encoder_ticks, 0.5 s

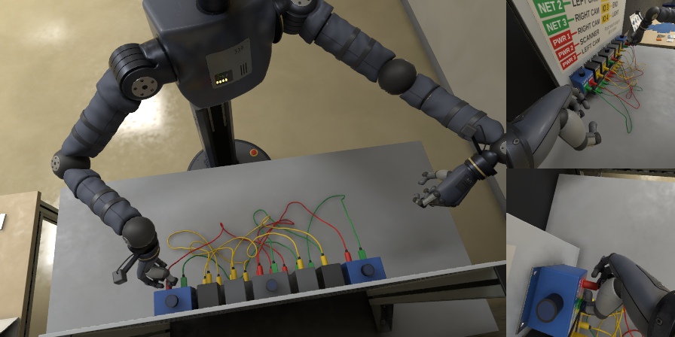R joints 2 54 -5 114 39 -85 156, 499 -408 164, 70 31 -64, -32 -67 -67, 17, tips 17 25 106, 17 69 108, 6 44 75, -10 40 67, -21 40 60. L joints 73 30 -35 34 89 -103 -47, 620 291 297, -41 -25 -88, -52 86 0, 16, tips 17 -25 106, 17 -69 107, 7 -44 74, -10 -40 66, -22 -40 59. Torso joints 853. Base. Camera 666 -243 1108, -35 21 -91, 49 87 1
2073,2667,1989,3346,2496,1079,3828,17,17,25,106,17,69,108,6,44,75,-10,40,67,-21,40,60,2873,2390,1647,2438,3065,874,1513,16,17,-25,106,17,-69,107,7,-44,74,-10,-40,66,-22,-40,59,853,0,0,2048

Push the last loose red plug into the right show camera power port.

1878,2758,2242,3421,2664,1099,3686,17,17,25,106,17,69,108,6,44,75,-10,40,67,-21,40,59,2875,2388,1646,2433,3064,874,1510,16,17,-25,106,17,-68,107,7,-44,74,-10,-40,66,-21,-40,58,853,0,0,2048
